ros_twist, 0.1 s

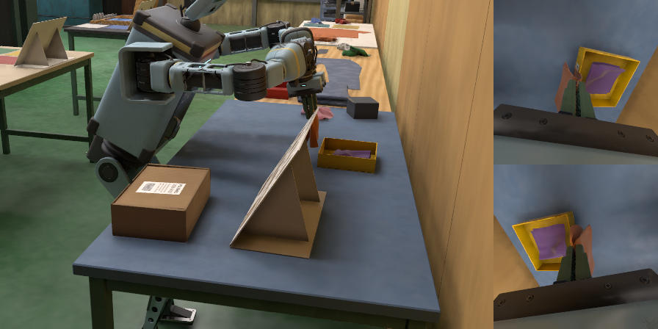R 542 -66 166, 25 -1 -97, -97 5 -25, 3. L 547 33 165, 24 -2 -97, 97 -6 24, 4. Base. Camera 646 -1947 662, -15 93 -34, 98 18 3

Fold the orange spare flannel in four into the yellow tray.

right_twist: {linear: {x: 0.000, y: 0.000, z: 0.000}, angular: {x: 0.00, y: 0.00, z: 0.00}}
right_gripper: {position: 0.000}
left_twist: {linear: {x: 0.000, y: 0.000, z: 0.000}, angular: {x: 0.00, y: 0.00, z: 0.00}}
left_gripper: {position: 0.004}
cmd_vel: {linear: {x: 0.000, y: 0.000}, angular: {z: 0.00}}
